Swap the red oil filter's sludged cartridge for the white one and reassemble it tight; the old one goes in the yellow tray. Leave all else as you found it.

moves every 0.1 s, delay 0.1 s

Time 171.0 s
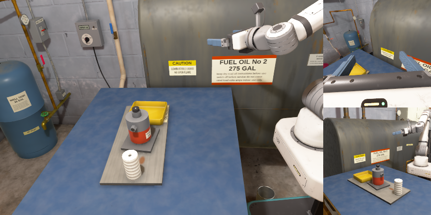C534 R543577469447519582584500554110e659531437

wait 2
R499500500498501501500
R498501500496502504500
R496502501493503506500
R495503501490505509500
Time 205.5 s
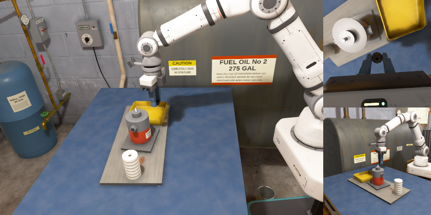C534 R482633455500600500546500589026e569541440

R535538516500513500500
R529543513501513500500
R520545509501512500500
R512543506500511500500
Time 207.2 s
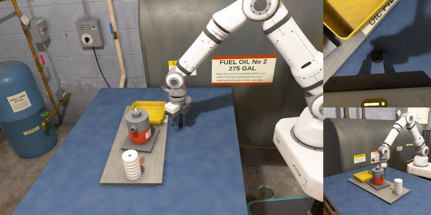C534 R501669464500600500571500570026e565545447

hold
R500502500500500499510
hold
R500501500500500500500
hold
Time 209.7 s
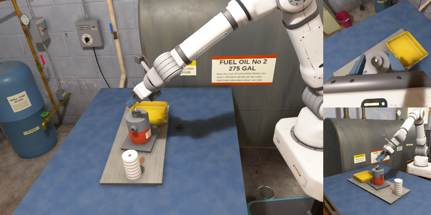C534 R461622446442570542558500581057e577536427

R499503500502500502500
hold
hold
R501499500
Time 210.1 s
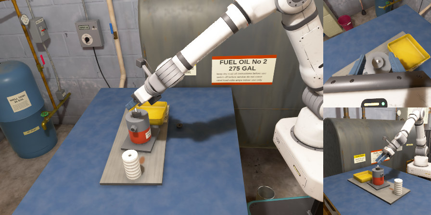C534 R460623446439567543558499582057e576536427

hold
hold
R499510500500500500489
R499519500
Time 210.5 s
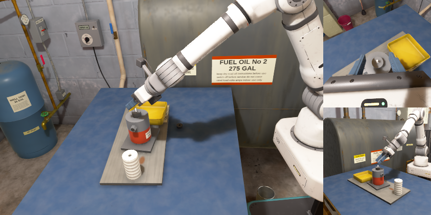C534 R460623446439567543558499582057e577536427

R499522501500500501500
R500518501
R501513500
R500509499
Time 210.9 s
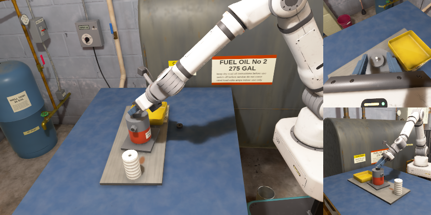C534 R460631446439566543558500582046e573539426

R500505500
hold
R500500500
R500500500500500500460
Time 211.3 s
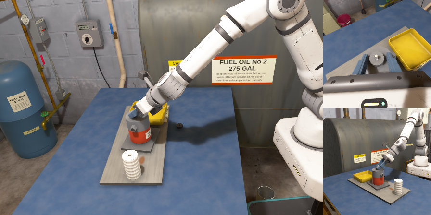C534 R460634446439566543558500582046e571539426

R500500500500500500460
R500499500500500500460
R500499500500500500460
hold
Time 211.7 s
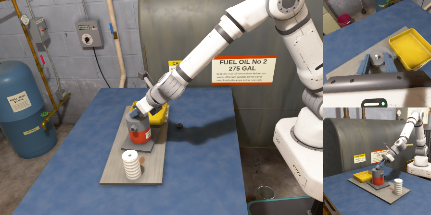C534 R460634445439566543558500582034e571539426

hold
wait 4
R500485500
R500470500
R501457500
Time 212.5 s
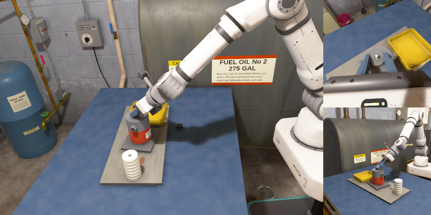C534 R460632446439566543558500582033e572539426

R502452500
R503449499
R507451498
R518463497
